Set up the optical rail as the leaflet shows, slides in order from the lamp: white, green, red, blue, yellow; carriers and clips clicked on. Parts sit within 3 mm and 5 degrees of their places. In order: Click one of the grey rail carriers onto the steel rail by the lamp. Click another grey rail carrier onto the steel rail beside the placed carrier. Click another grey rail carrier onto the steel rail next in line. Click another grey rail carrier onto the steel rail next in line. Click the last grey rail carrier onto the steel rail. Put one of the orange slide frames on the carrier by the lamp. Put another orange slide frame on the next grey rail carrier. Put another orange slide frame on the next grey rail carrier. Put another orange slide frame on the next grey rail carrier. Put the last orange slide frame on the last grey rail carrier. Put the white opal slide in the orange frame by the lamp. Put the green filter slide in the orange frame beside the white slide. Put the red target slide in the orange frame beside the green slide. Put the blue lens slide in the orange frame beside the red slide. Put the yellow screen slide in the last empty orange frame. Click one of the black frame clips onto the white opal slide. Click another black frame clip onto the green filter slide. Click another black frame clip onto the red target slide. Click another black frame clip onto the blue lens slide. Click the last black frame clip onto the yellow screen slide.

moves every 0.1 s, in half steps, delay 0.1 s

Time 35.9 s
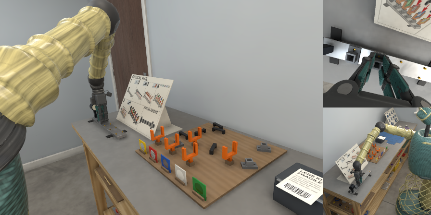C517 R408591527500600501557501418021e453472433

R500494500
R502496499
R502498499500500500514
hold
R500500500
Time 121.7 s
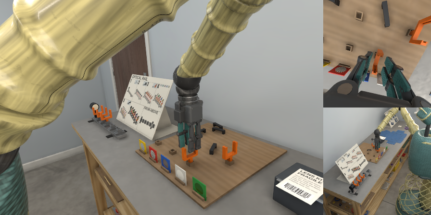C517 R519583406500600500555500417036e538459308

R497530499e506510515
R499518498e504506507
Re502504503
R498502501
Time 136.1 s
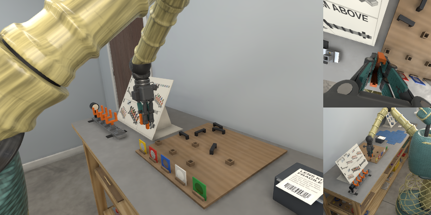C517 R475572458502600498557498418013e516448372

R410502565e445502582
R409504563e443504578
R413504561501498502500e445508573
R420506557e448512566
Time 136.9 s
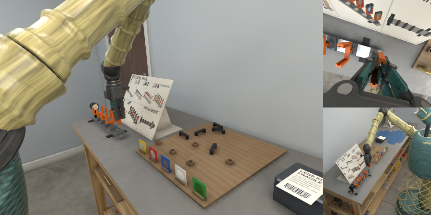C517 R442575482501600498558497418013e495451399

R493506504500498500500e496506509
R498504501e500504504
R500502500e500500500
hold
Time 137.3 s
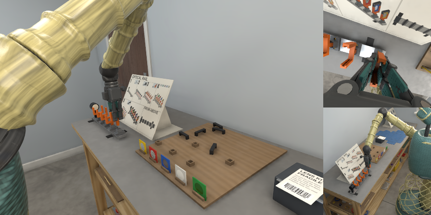C517 R440576483501600498558497419013e494452401

hold
hold
R501510497502502499500
R501520497503502501500
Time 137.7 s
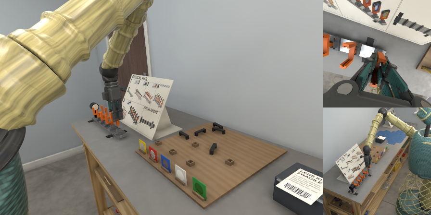C517 R440577482502600498558498418013e494451401

R499520498
R500518500e504512507
R500518500e504512507
R500518500e499510507
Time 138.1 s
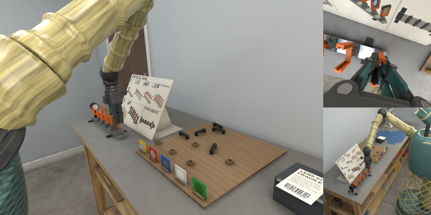C517 R440581482501600499558498418013e495454402

R499518498e499508507
R500516500
R500508500
hold
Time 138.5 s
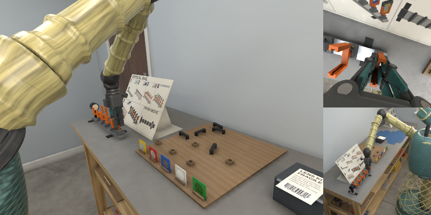C517 R440584482501600499558499418013e494455403

hold
hold
R500500500500500500516
hold
hold
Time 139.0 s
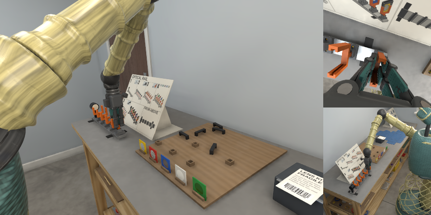C517 R441584482501600499558499418029e494455403

hold
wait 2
R498480501
R500458500
R501436497e506474474
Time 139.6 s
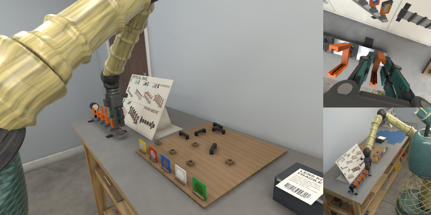C517 R440582483501600499558499418030e494453402

R503422494500498500495e511470464
R514416480500488500500e521466449
R527416462500478500500e536468434
R541436438500472500500e551476420
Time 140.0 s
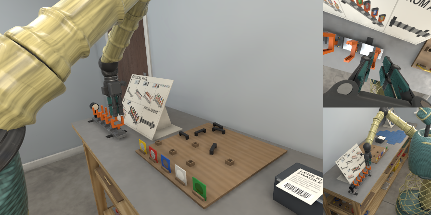C517 R443564479501600500563499422025e500445390

R554462421498468501500e562488414
R560486415498464501500e568502413
R561504413500464500500e571512414
R560514411498464501500e567518416
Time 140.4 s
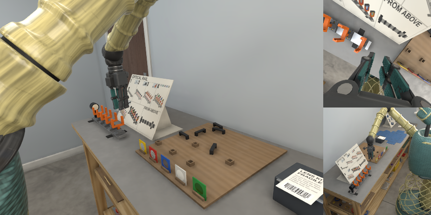C517 R454557462501600501580500440025e514445370

R561518410497464499500e563524413
R561522413499464498500e560528411
R560522411498464501500e559532406
R558520412498464501500e556534404
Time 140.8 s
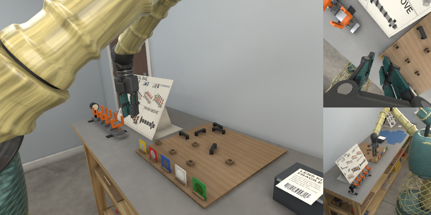C517 R468561442501600501594499465025e528451349

R559522414499464498500e551540400
R561522413499464498500e547546393
R561522413497464499500e543550390
R560520411498464501500e538554384
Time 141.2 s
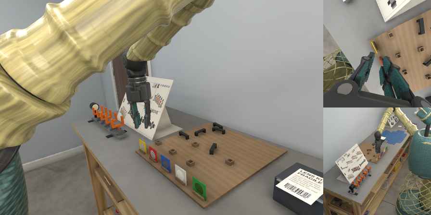C517 R481566423501600501600499491024e539461325

R558522412498464501500e533560380
R559522414499464498500e527570377
R559522414499464498500e518580375
R558522416497464499500e512588376
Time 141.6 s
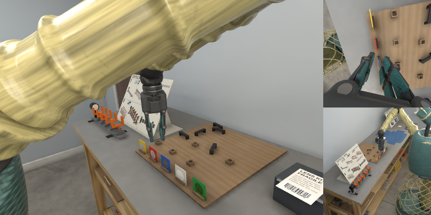C517 R495571404500600501598500519025e545477297

R555524423497464499500
R544524436499466498500
R533522449499466498500
R522518467496472498500
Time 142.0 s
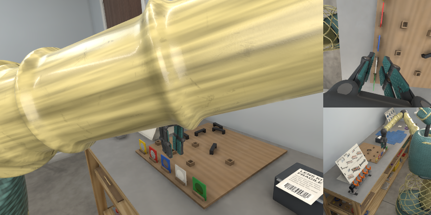C517 R506576388499600501589500545025e545498274

R513514483496482498500
R506508494499492498500
hold
hold
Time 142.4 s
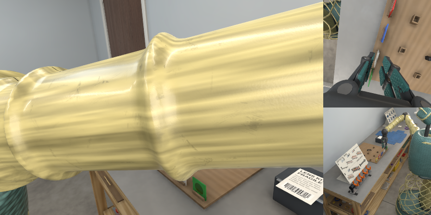C517 R508579384500600501583500555024e545502270

hold
R498510501
R499522498
R499530498
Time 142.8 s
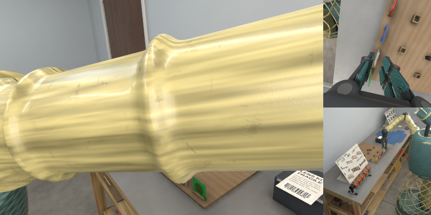C517 R508580384500600500584500555025e545502271

R500532500
R500526500
R498516501500498500500
R498506501
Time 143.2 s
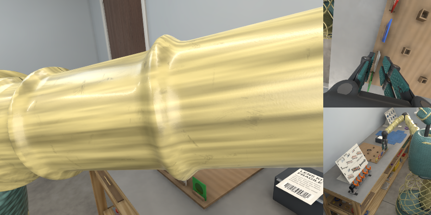C517 R508586384500600500583500555024e546502272

hold
hold
R499498498500500500475
hold
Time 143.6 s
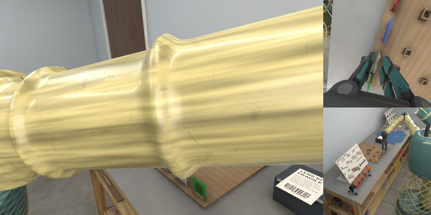C517 R508587384500600500583500556024e545502272

R498500501
hold
hold
hold
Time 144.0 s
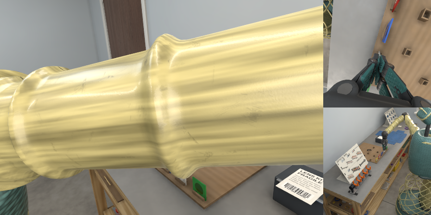C517 R508587384500600500583500556002e546502272

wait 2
R500490500
R500476500
R498458501
R494442506499502498500e498490501
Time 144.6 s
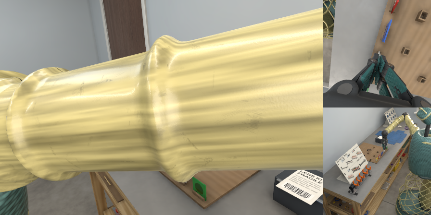C517 R509582384500600501583500556002e545502271

R484430521497508499500e501454522
R473424538498514501500
R460436559500518500500
R448456571500520500500
